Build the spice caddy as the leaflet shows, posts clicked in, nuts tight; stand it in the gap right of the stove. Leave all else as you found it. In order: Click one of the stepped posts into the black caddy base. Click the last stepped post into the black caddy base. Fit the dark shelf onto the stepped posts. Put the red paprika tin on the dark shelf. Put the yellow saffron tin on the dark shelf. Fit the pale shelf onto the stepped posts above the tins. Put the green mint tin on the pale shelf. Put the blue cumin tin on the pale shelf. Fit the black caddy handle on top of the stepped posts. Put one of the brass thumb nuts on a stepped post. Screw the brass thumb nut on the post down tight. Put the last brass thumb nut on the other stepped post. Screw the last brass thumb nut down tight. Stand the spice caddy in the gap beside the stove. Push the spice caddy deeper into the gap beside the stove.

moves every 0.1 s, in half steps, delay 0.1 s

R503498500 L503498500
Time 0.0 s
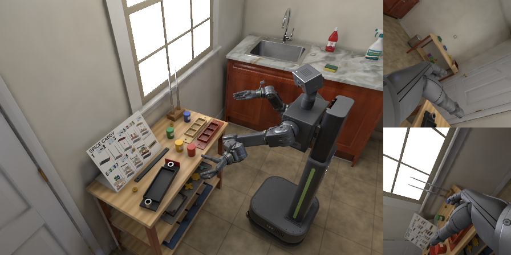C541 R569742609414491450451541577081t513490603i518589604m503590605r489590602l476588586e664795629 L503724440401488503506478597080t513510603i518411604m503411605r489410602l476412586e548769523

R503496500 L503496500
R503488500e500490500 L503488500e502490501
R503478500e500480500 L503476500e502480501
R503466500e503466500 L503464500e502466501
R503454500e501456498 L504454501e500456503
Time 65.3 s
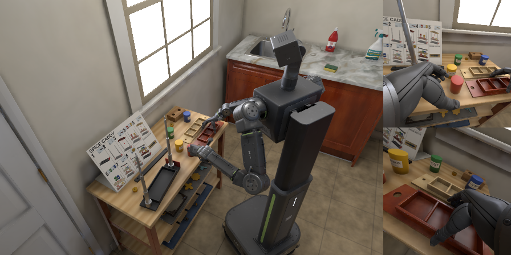C541 R517798584484594470412501548081t513490603i518589604m503590605r489590602l476588586e614728575 L499768511525571566594500465059t512495605i518423606m503423605r490423602l478425592e563733421

hold
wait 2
R503498500
hold
Rt500505501i500495501m500494500r500495500l500496502
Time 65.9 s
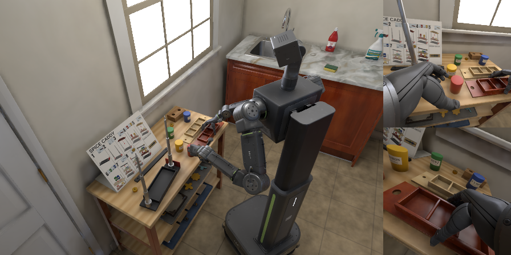C541 R517800584484594470412500548081t513490603i518589604m503590605r489590602l476588586e612729574 L499768511525571566594500465059t512495605i518423606m503423605r490423602l478425592e563733421

Rt500511501i500489501m500489500r500489500l500492504
Rt500508501i500488501m500488500r500488500l500492504
Rt500505500i500496500m500495500r500495500l500494503
Rt500501500i500501500m500501500r500495500l501495502
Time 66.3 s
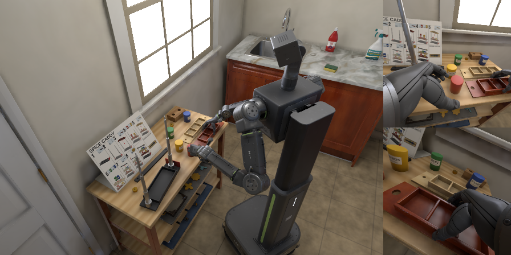C541 R517800584484594470412500548070t513497604i518579605m503579605r490579602l476581590e612729574 L499768511525571566594500465059t512495605i518423606m503423605r490423602l478425592e563733421

Rt501525501i500491501m500496500l500501500
Rt502546494i499477500m500489499l500498501
Rt504559484i499469497m500484498r500492500l500497501
Rm500484498r500491500l501495502
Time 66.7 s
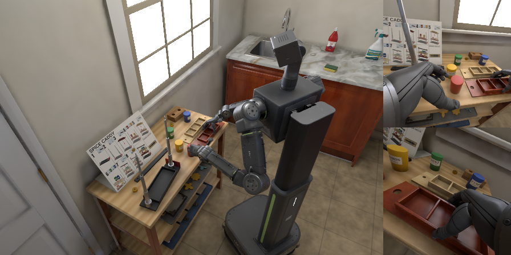C541 R517800584484594470412500548066t514500605i517579606m503579605r489578602l476580590e612729574 L499768511525571566594500465059t512495605i518423606m503423605r490423602l478425592e563733421

Rt503556483i500467496m501483498r501490500
Rl501497501
Rl501496502
Rt500556483l500495502
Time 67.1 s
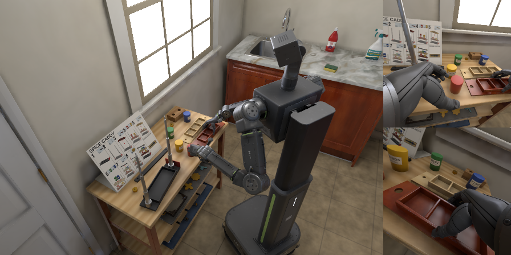C541 R517800584483594471412500548065t516501605i517579606m503579605r489578602l476579590e612729574 L499768511525571566594500465059t512495605i518423606m503423605r490423602l478425592e563733421

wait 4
R504498498
Rt498556483l501495502
hold
hold
R503474500e507488517
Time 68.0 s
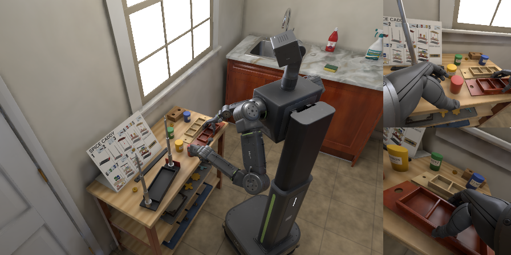C541 R517800584483594471412500548066t515501605i517579606m503579605r489578602l477579590e613729574 L499768511525571566594500465059t512495605i518423606m503423605r490423602l478425592e563733421

R503448500
R502426501500498500500
R504416505500496500500
R503410510499494502500
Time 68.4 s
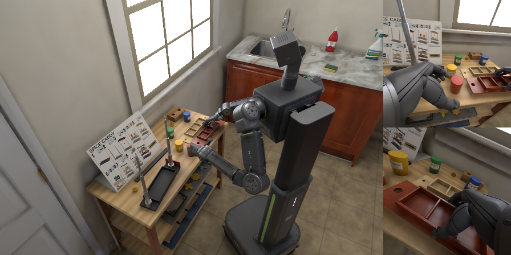C541 R517794584484594471412500548066t515501605i517579606m503578605r489578602l476579590e615727577 L499768511525571566594500465059t512495605i518423606m503423605r490423602l478425592e563733421

R501404513499492502500t498556483l502495501
R498390516500490500500
R496374519500488500500l501497501e504440545
R495360521500488500500i500468496l501495502
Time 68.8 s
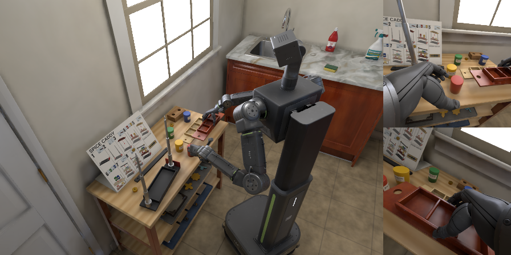C541 R517778586484594470411500545066t513500605i517579606m503579605r489578602l477579590e618722584 L499768511525571566594500465059t512495605i518423606m503423605r490423602l478425592e563733421

R492354519498488499500
R491352516498488499500l500497501
R488352513500488500500l500495502
R486352509500490500500
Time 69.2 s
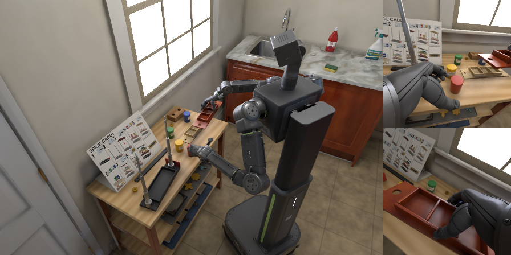C541 R515755589487594469408500539066t512500605i518578606m503578605r490578602l477580590e618711590 L499768511525571566594500465059t512495605i518423606m503423605r490423602l478425592e563733421

R483352507499492502500e473424517
R480352503499494502500e469420512
R479352502
R477352498t502556483
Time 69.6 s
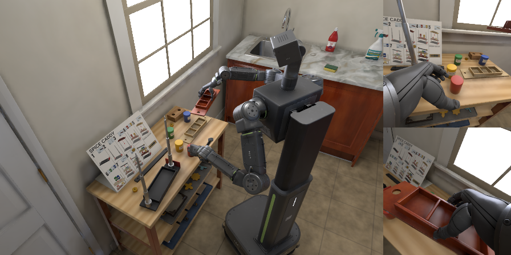C541 R512731591488594468406500534066t512500605i518578606m503578605r490578602l477580590e614699593 L499768511525571566594500465059t512495605i518423606m503423605r490423602l478425592e563733421

R475354494500502500500
R471354492500506500500
R469356488500510500500
R465360484500516500500e457400471
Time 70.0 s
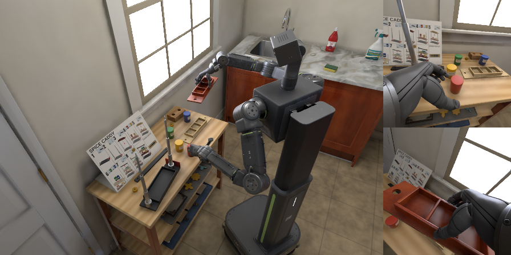C541 R508707591488594468406500535066t512500605i518578606m503578605r490578602l477580590e608686593 L499768511525571566594500465059t512495605i518423606m503423605r490423602l478425592e563733421

R461368479500522500500t503555484i499469496m500484498l499495502e460388463
R460394476500526500500e461392459
R463422476502526501500t503554485i500470497e468414459
R476456482502520501500e480444470
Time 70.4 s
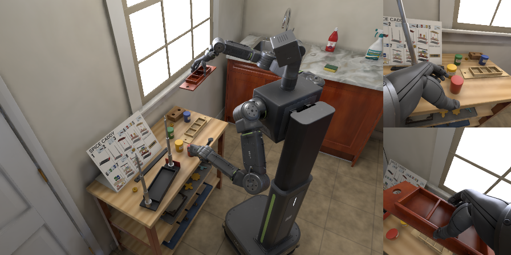C541 R501686588485594469410501545066t512500605i517578605m503578605r489578602l476580590e600668587 L499768511525571566594500465059t512495605i518423606m503423605r490423602l478425592e563733421

Rt502553486m501485498r501491500l501495502
R500490497
hold
hold
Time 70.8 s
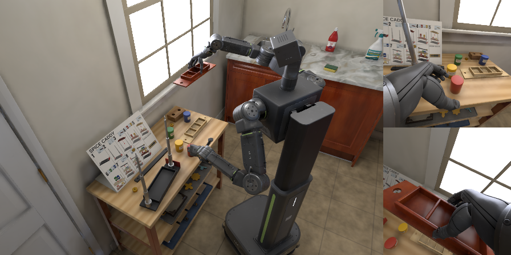C541 R497681586483594471415500552066t514500605i518578606m503578605r489577602l476579590e598661584 L499768511525571566594500465059t512495605i518423606m503423605r490423602l478425592e563733421

Rt500552486i499471497
hold
hold
hold
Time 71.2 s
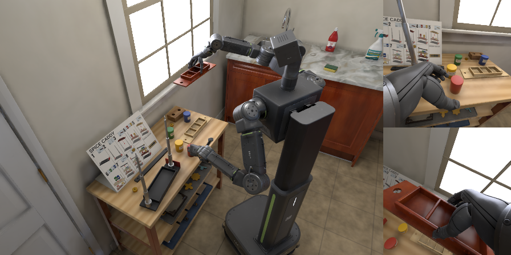C541 R497681586482594471415500552066t514500605i517578606m503578605r489577602l476579590e598661584 L499768511525571566594500465059t512495605i518423606m503423605r490423602l478425592e563733421

Rt500551487
Ri500472498m501486499
Rt500551488
Rr501492500
hold
Rt500552486i500471497
B499502501
B495508504
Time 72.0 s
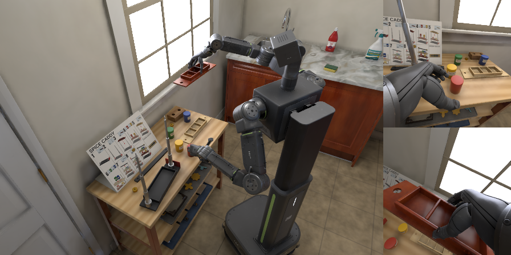C541 R497681586482594471415500552066t514500605i517578606m503578605r490577602l476579590e598661584 L499768511525571566594500465059t512495605i518423606m503423605r490423602l478425592e563733421

B489517509
R500496490 B482527514
Rt500551487 B477535518
B472541521
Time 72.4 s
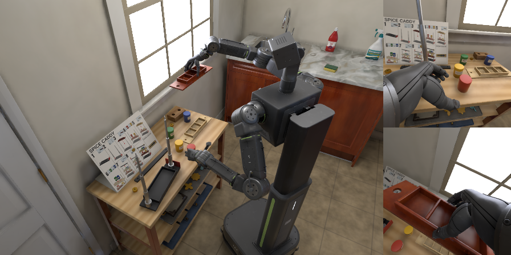C541 R490681574483594470413500549066t514500605i517578606m503578605r490577602l476579590e592661576 L494768499522571567595500468059t512495605i518423606m503423605r490423602l478425592e561733412

B468546524
Rt499550488i500472498 B466551526
B464554527
B463555528
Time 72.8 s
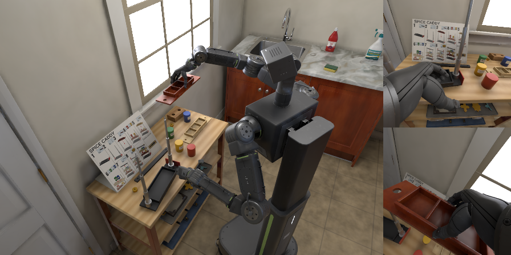C541 R472681541486594469410500543066t513500605i518578606m503578605r490577602l476579590e575661553 L482768467518571568597500475059t512495605i518423606m503423605r490423602l478425592e556733387

B463554528
B464552528
B466549526
B470545523
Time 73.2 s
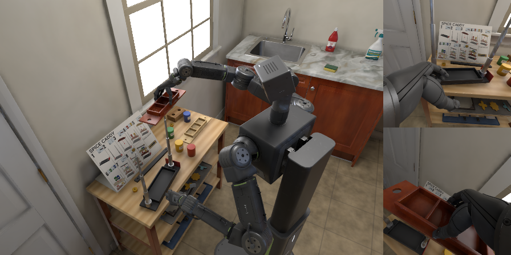C541 R456681502488594468406500535066t513500605i518578606m503578605r490577602l477579590e557661524 L471768430512571570599500483059t512495605i518423606m503423605r490423602l478425592e552733357

B474539520
B479531516
B484523512
B490515508
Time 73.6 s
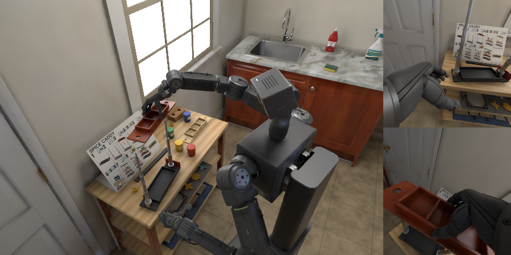C541 R447681476490594468404500530066t513500605i518578606m503578605r490577602l477579590e546661502 L467768405508571570599500489059t512495605i518423606m503423605r490423602l478425592e551734335

hold
hold
hold
hold
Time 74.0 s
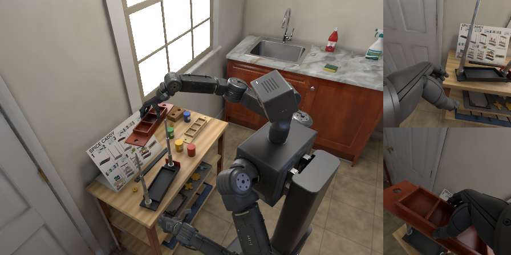C541 R446681473490594467404500529066t513500604i518578606m503578605r490577602l477579590e544661497 L466768401507571570599500490059t512495605i518423606m503423605r490423602l478425592e551734330

hold
hold
hold
hold
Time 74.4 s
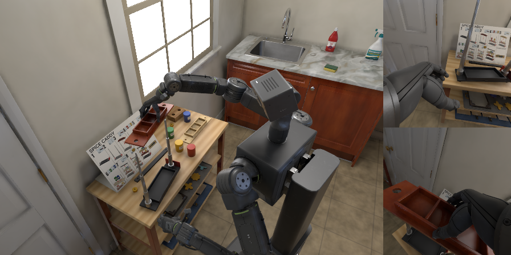C541 R445681473490594467404500529066t513500605i518578606m503578605r490577602l477579590e543661497 L466768401507571570599500490059t512495605i518423606m503423605r490423602l478425592e551733330

hold
hold
hold
hold
